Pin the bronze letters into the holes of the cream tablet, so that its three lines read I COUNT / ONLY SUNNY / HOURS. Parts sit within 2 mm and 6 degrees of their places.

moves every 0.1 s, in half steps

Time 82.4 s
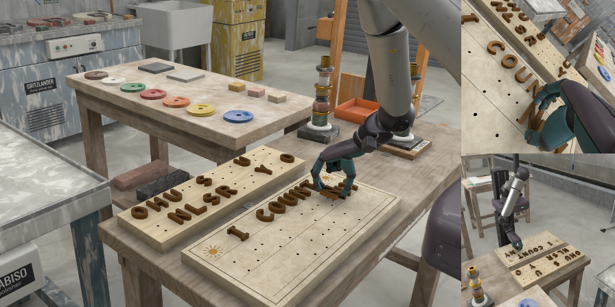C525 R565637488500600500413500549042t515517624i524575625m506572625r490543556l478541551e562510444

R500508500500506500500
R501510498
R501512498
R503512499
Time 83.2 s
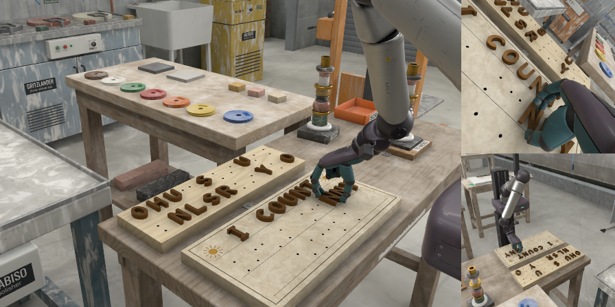C525 R565641488500600500414500551042t515517624i524575625m506572625r490543556l478541551e560513446

hold
hold
R501498498
hold
hold
Rt502513498
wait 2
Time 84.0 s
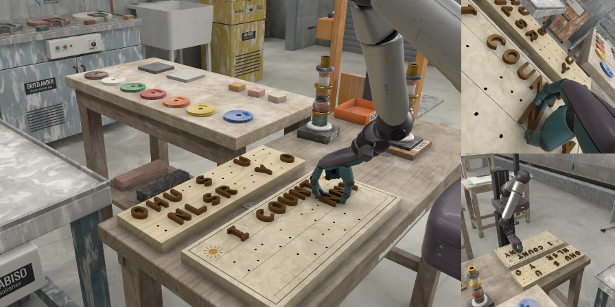C525 R565642488500600500414500551042t515517624i524575625m506572625r490543556l478541551e560514446

Rt501508499i500497500m500496499
Rt500502500i500499500m500499500
Rt500498500i500501500m500501500
R503494499t500496500i500503500m500504500
R503482499t500495500i500506500m500509500r500499501l500500501
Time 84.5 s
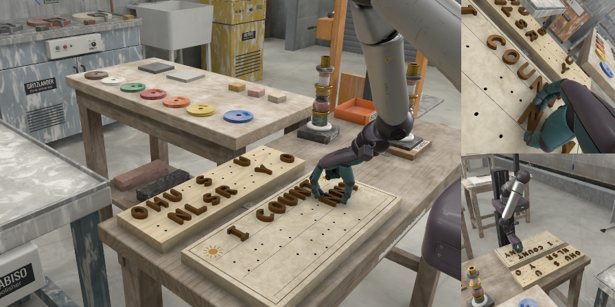C525 R565641488500600500414500551048t515513624i524578625m506575625r490543556l478541551e560514446

R502470501r500498504
R499468502t500499500i500503500r500499503l501498505
R495476504r500499506l500499503
R480484521500502500500l501497504
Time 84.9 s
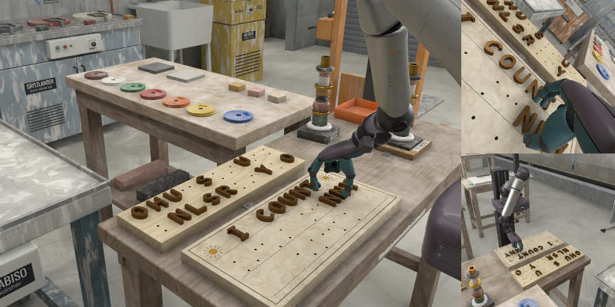C525 R564637488500600500414500551055t515511624i524582625m506581626r490541561l478540555e561510444

R461490538500506500500r500500504l501498503
R440494558500508500500r500500502
R423496572500508500500r500500502
R414498581500508500500l500501501
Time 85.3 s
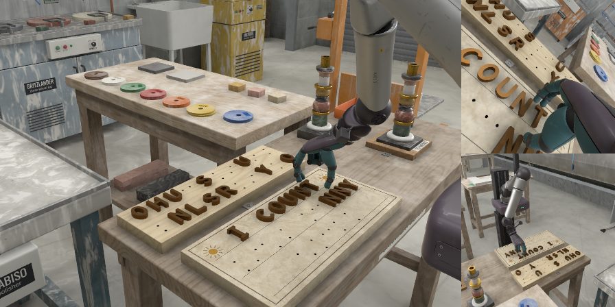C525 R553636498500600500416500554055t515511624i524582625m506581626r490541565l479538558e560510443

R409498586500510500500r500500502
R408498587502510501500l500501501
R409498586502510501500
R411498586502510501500e479546514
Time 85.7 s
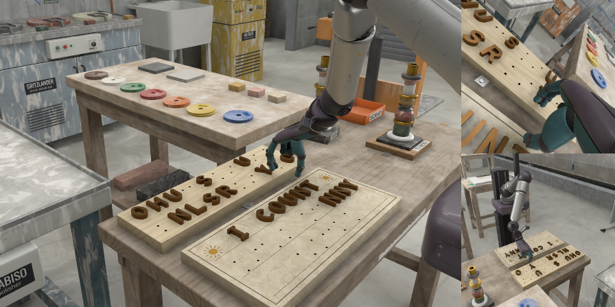C525 R538636513500600500419501559055t515511624i524582625m506581626r490541566l479539559e558515445

R411498586502510501500e476552515
R409498586502510501500e474562515
R412496585502510501500e474568515
R420498578500510500500
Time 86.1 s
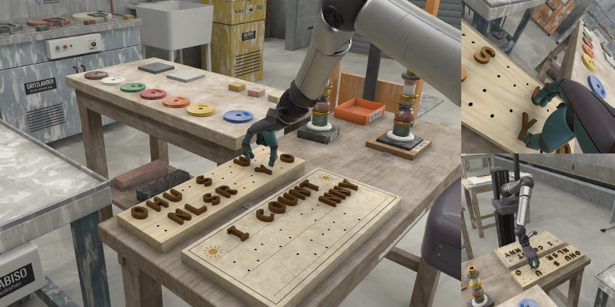C525 R522636528501600500423500564055t515512624i524582625m506581626r490541566l479539559e554525447

R430500567499508502500
R447506549501506503500
R464510533502506501500
R483508518502504501500
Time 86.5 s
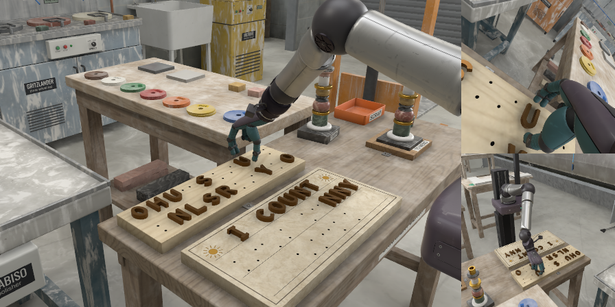C525 R513637537500600500425500566055t515512624i524582625m506581626r490541566l479539559e551535450

hold
hold
hold
R502508496
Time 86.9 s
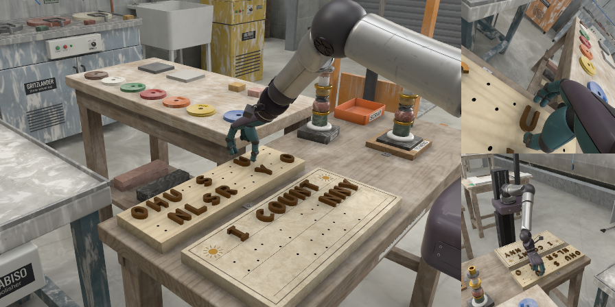C525 R512638538500600500426500567055t515512624i524582625m506581626r490541566l479539559e551536450

R502518496
R502524496
R503522499t500505500i500495500m500495500
R503514499
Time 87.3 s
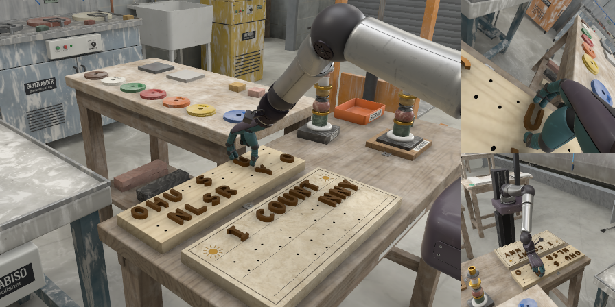C525 R513641537500600500426500567050t515514624i524579626m506579626r490541566l479539559e551538451

R503508499t500505500i500495500m500495500
Rt500504500i500495500m500495500
Rt500504500i500495500m500495500
Rt500504500i500494500m500495500
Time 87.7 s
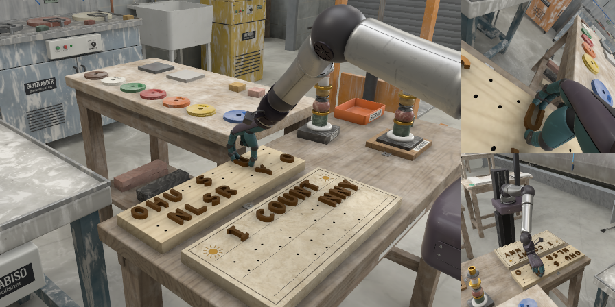C525 R512642537500600500426500567043t515516625i524574626m506574626r490541566l479539559e551539451

Rt500502500i499499500m500499500
Rt501506499i499498499m500498499r500500499l500500499
R503500499t501511499i499496499m500496499r500500497l501500497
R503486499t501513498i500494499m500495499
R501472498i500493499m500494499r500500497l501501497
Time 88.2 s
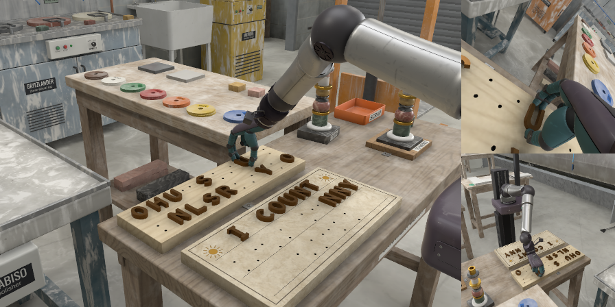C525 R513642537500600500426500567041t515518624i524574625m507574625r490541564l479539557e551539451

R502462496r500500497
R507462490i499493499m499493498l500500498e493476483
R521472473r500500497l500500498
R536480453
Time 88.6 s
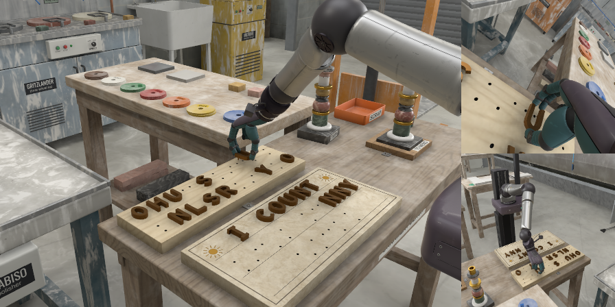C525 R514636536500600500426500567041t515518624i524573625m506573625r490541561l479540554e550534449

R555490427t500512498r500501497l500501498
R567494411e517422473
R576498400e517426468
R579500395r500501498l500501499e512436465
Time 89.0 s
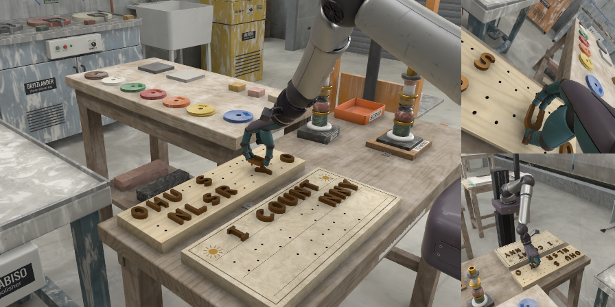C525 R524635522499600500426499567041t514518624i524573625m506573625r490541558l478541552e553521444

R580500393
R577500394
R579500395
R579500395
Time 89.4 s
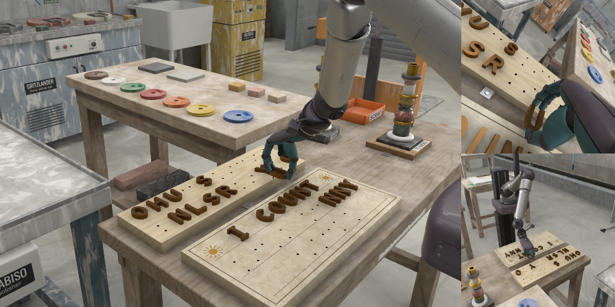C525 R537635504500600500426499567041t514518624i524573625m506573625r490542557l478542551e554512437

R580498395
R577498398
R570500406
R561502419
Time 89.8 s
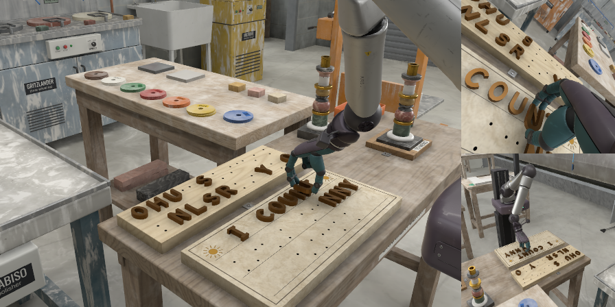C525 R550635487500600500426499567041t514518624i524573625m506573625r490542557l478542551e553508431

R546508438
R533512459
R518510478
R509506491
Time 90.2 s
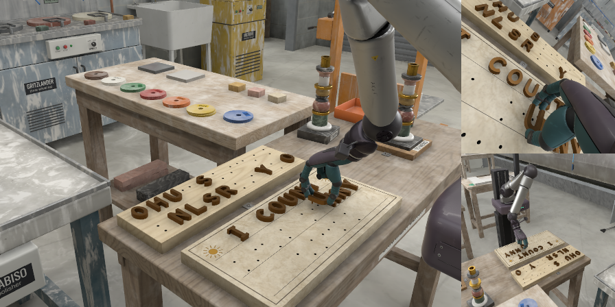C525 R556636478500600500426500567041t514518624i524573625m506573625r490542557l478542551e551509429

hold
hold
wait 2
R503502499500502500500
R501506498500504500500
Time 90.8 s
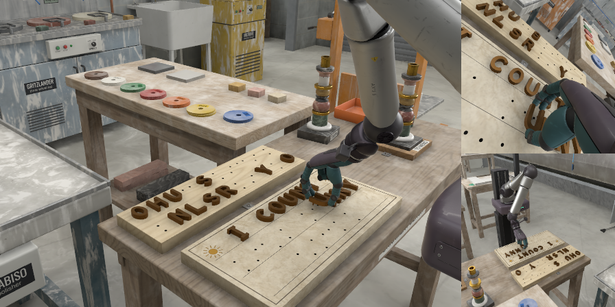C525 R556637478500600500426500567041t514518624i524573625m506573625r490542557l478542551e551509430

R501510498
R500512500
R502512501
R503512499
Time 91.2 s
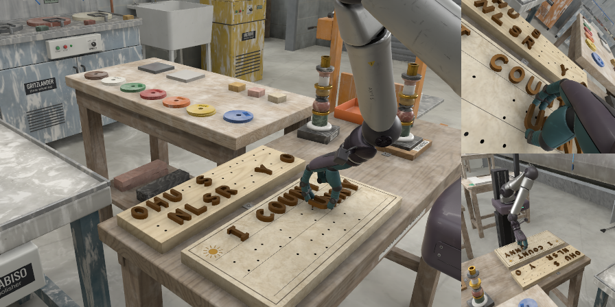C525 R556639478500600500427500568041t514518624i524573625m506573625r490542557l478542551e549511430

R503512499
R503514499
R503514499
R503510499
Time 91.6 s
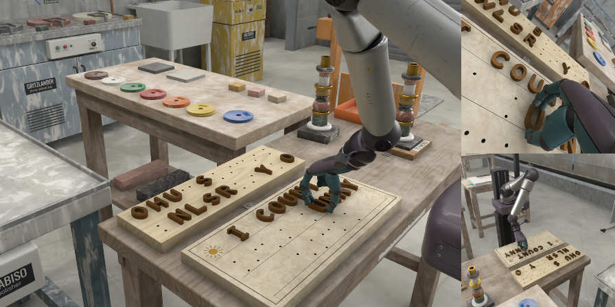C525 R556642478500600500427500568041t514518624i524573625m506573625r490542557l478542551e548514431

hold
R503498499
hold
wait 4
R500498500t501510499i499496499m500496499r500501499
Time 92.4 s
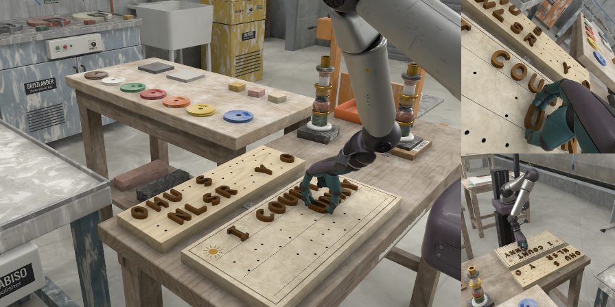C525 R556642478500600500427500568041t514518624i524573625m506573625r490542557l478542551e548514431

Rt500503500i500498500m500499500r500500499
Rt500499500i500501500m500501500r500499500
R503494499t500497500i500503500m500503500
R503482499t500495500i500505500m500505500
R503470499t500494500i500508500m500507500r500499502l500499501
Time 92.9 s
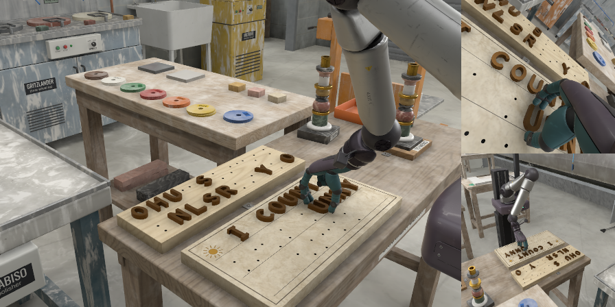C525 R556640478500600500427500568050t514513625i524577626m506578625r490542556l478541551e548513431

R500468500t501497500i500506500r500499506l501498505
R494476503t501500500i500503500r500499505
R473484513l500499503
R448490525r500500502l500500502
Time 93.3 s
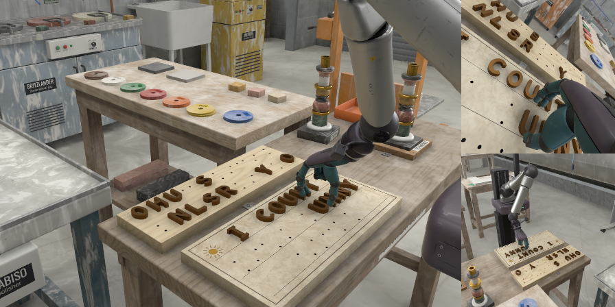C525 R553636479500600500427500568055t515512625i524582626m506582625r490540562l478539556e550509428

R418494536r500500502
R397496545r500500502l500500502
R383496549r500500502e497504501
R382498553r500500502l500500502e499508511
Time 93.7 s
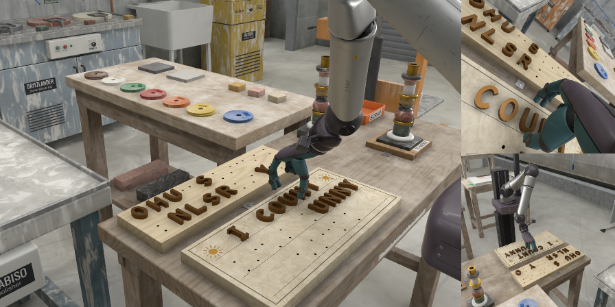C525 R536636487500600499427501568055t515512625i524582626m506582625r490540565l478539558e549509427

R380498552502498501500e501512519
R381498554l501500501
R380498552
R382498553500498500500
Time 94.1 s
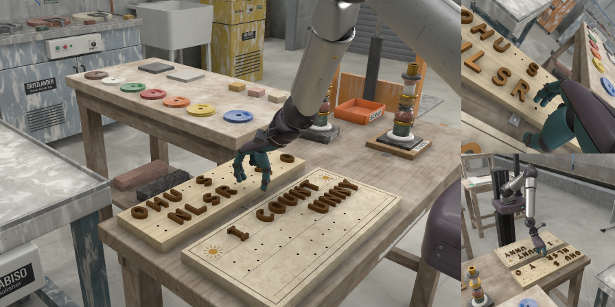C525 R515636496500600500426500567055t515512625i524582626m506582625r490540566l479539560e550511431

R388496549e520528560
R394494550e499540540
R402494548e468554505
R408498542e444568477
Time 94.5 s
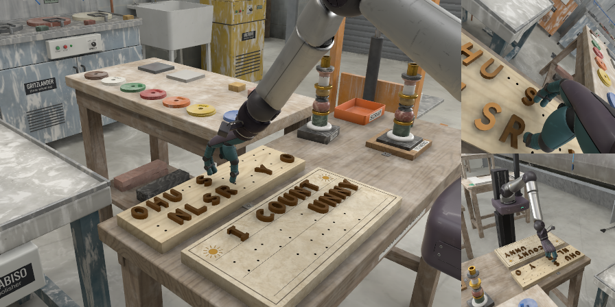C525 R496636504500600500425501567055t515512625i524582626m506582625r490540566l479539560e550517438

R424504532e444570473
R446510521e458560480
R468508513e477540492
Re489522499
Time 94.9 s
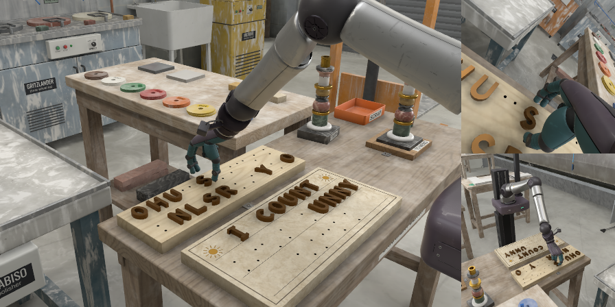C525 R487637508501600500425501567055t515512625i524582626m506582625r490540566l479539560e543527434

hold
R502500501
hold
hold
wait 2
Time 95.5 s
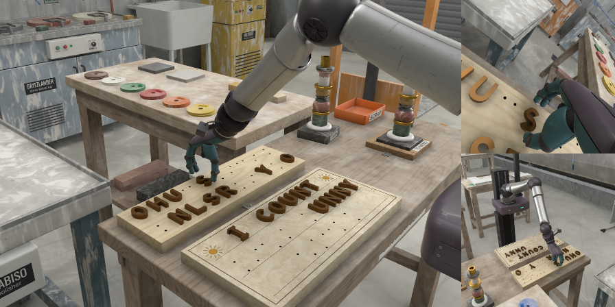C525 R486638508500600500426500567055t515512625i524582626m506582625r490540566l479539560e542528434

R504508500
R504516500
R504522500502502501500
R503520499t500505500i500495500m500495500
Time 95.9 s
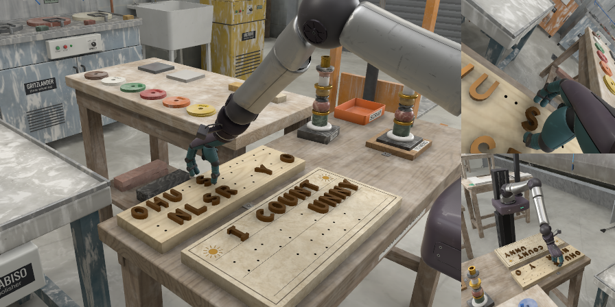C525 R486640508500600500426500567055t515512625i524582626m506582625r490540566l479539560e542529435

R503514499
R503508499t500505500i500495500m500495500
Rt500504500i500495500m500495500
R503502499t500504500i500495500m500495500
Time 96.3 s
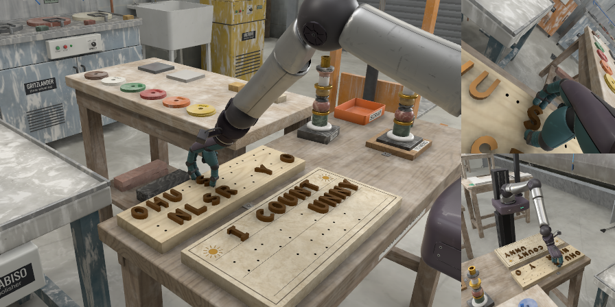C525 R487642508500600501426500567045t515516625i524575626m506576625r490540566l479539560e543530436

Rt500505500i500494500m500495500
Ri500494500m500495500
Rt500502500i500499500m500499500
R503500499t500506499i500498499m500498499l500500499
R503486499t500511498i499496499m500497498r500500497l500500497
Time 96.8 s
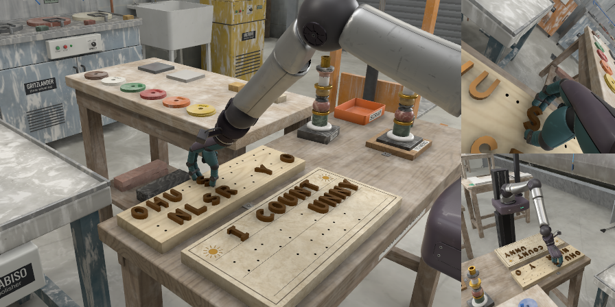C525 R487642508500600500426500567040t515517625i524572626m506572625r490540565l479539559e542530436

R503472499t501514498i499494499m500495498
R505462498t501512498r500500497l501500497e499480486
R513462493t501512498i499492499m500493499r500500497l501501498e500476487
R529470484l501501498e514462496
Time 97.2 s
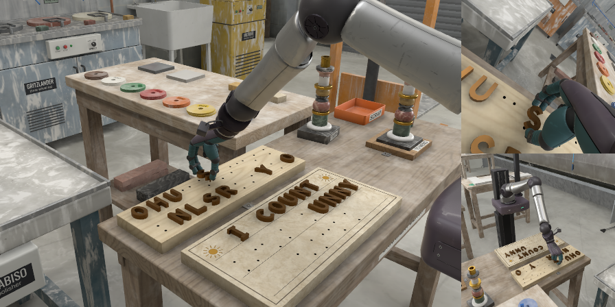C525 R487636508500600501426500567039t515518624i524572626m506571625r491540561l479540555e543527434

R548482473r500500497l500500498e535446514
R563490463499500502500e556436534
R567494459t501513498m500494498r499500497l500500498e569438545
R569498455498498499500e550450524
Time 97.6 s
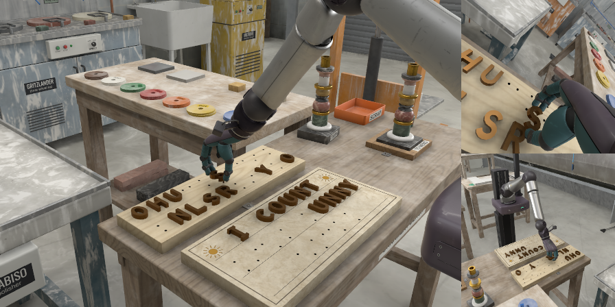C525 R497635502499600500426499568038t515518624i524571626m506571626r490540558l479540553e551517438

R580500447e509462475
R594502439r500501499l500501499e475472432
R604498433e466476419
R608498433e475480428
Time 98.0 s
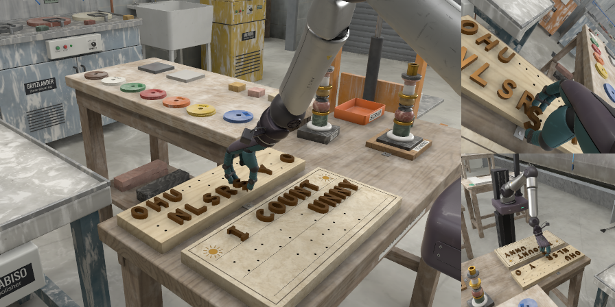C525 R512635492500600500425500567038t515518624i524571626m506571626r490541557l478541552e550511430

R612496435r500501499l500501499e484482441
R613498433e490484454
R611498432e495486463
R611500432r500502499e496490473
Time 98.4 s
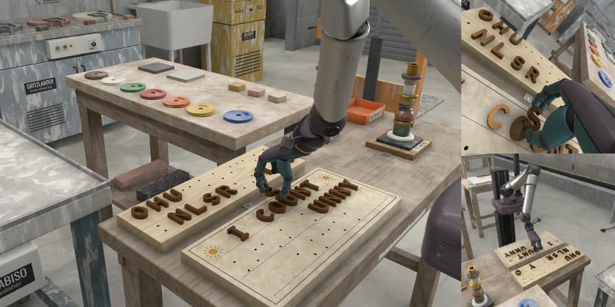C525 R531635480500600500426500567038t515518624i524571626m506571626r490542556l478542551e548508421

R602502436500500500500e496496482
R592502442e497500489
R571506456
R553510469
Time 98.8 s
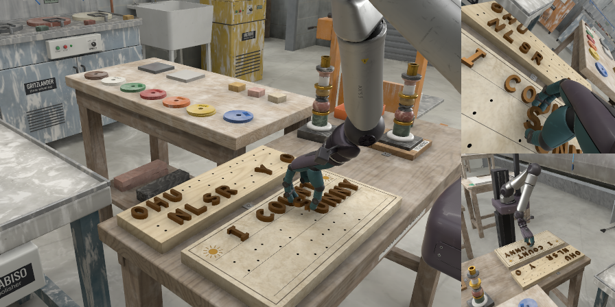C525 R546635471500600501426499567038t515518624i524571626m506571626r490543556l478542551e547507418

R532510483
hold
R506502497
hold
hold
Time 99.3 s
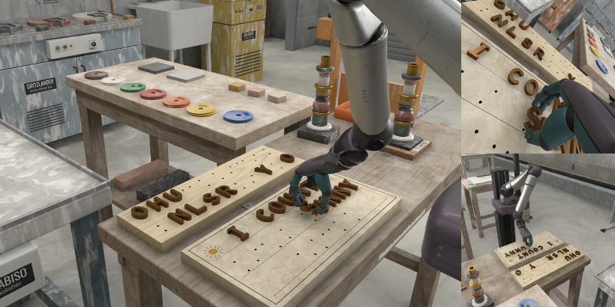C525 R548637469500600500426500567038t515518624i524571626m506571626r490543556l478542551e546509419

hold
R502500501500502500500
R502502501500506500500
R502506501500508500500
R502510501500508500500
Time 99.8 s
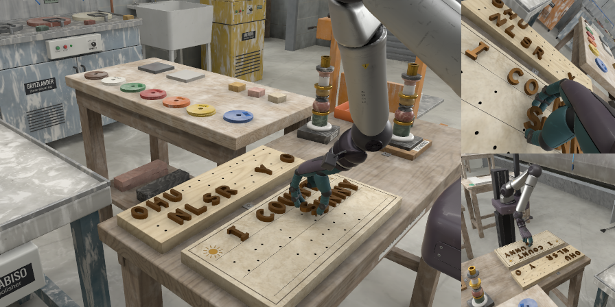C525 R548637469500600500427500569038t515518624i524571626m506571626r490543556l478542551e545509418

R502512501
R502514501
R503512499
R503512499
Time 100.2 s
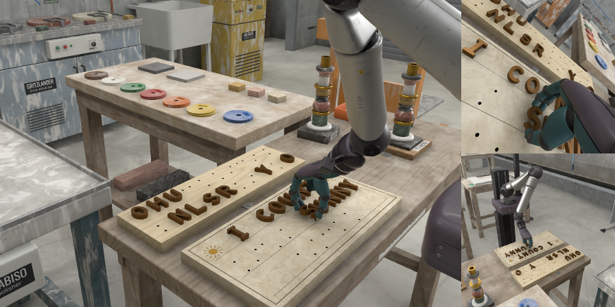C525 R548640469500600500429500570038t515518624i524571626m506571626r490543556l478542551e543512418

R503512499
R503512499
R503508499
R503504499
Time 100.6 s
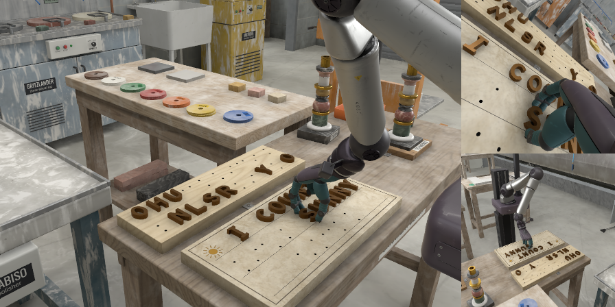C525 R548642469500600500429500570038t515518624i524571626m506571625r490543556l478542551e542514419

R503502499
hold
Rt502513498
R503498499500500500500
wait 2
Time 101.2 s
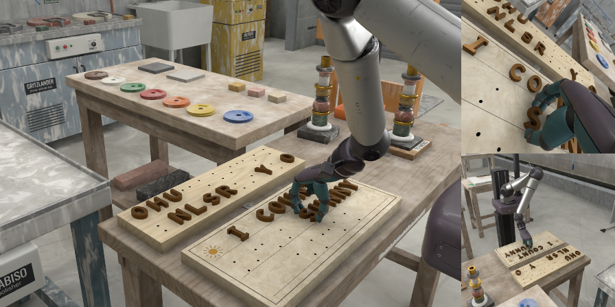C525 R548642469500600500429500570038t515518625i524571626m506571625r490543556l478542551e542515419

hold
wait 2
Rt501508499i500496499m500497499
Rt500502500i500499500m500499500
R502498501t500498500i500502500m500501500
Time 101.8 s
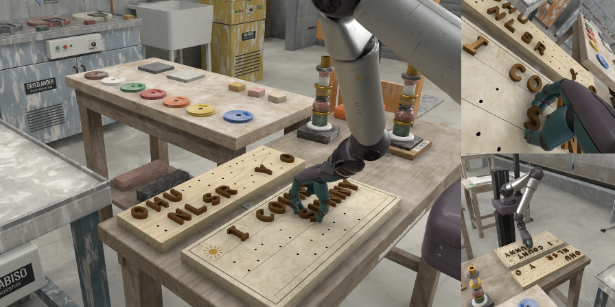C525 R548642469500600500429500570040t515517625i524572626m506571626r490543556l478542551e542514419

R502494501t500497500i500504500m500503500
R502482501t500494500i500509500m500508500r500499501l500500501
R503470499t500493500i500509500m500510500r500498504l501498503
R502468501t500497500m500507500l501497504
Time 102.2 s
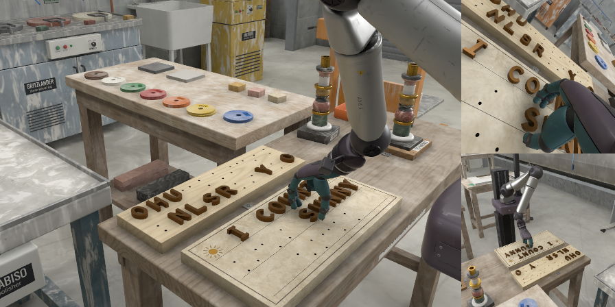C525 R548639469500600500429500570056t515510625i524581626m506581626r490542558l478541553e543512418

R500476509t500501500r500499506l500499504
R492484528l500499503
R482490551500498500500r500500502
R472494578r500500502l500500502
